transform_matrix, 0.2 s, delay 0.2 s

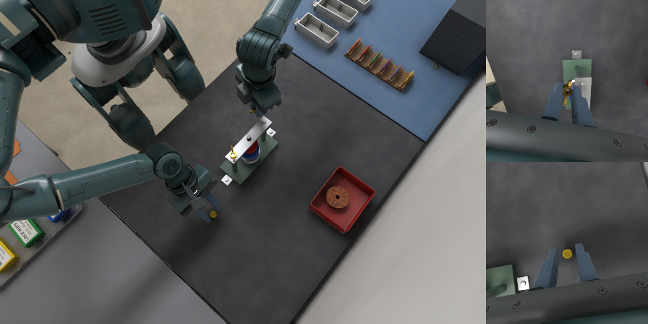R 488 -195 40, 49 0 -87, 0 -100 -1, 27. L 428 52 147, 1 0 -100, 96 -28 1, 15. Base. Camera 677 -271 864, -24 26 -94, 76 65 -2
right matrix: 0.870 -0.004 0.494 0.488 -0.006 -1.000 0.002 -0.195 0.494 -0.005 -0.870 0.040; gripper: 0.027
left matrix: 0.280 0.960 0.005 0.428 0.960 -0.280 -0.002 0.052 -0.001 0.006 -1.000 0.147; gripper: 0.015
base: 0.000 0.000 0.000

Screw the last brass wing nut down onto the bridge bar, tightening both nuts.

right matrix: 0.870 -0.009 0.493 0.489 -0.011 -1.000 0.002 -0.193 0.493 -0.007 -0.870 0.030
left matrix: 0.282 0.959 0.006 0.441 0.960 -0.282 -0.002 0.049 0.000 0.006 -1.000 0.146; gripper: 0.008
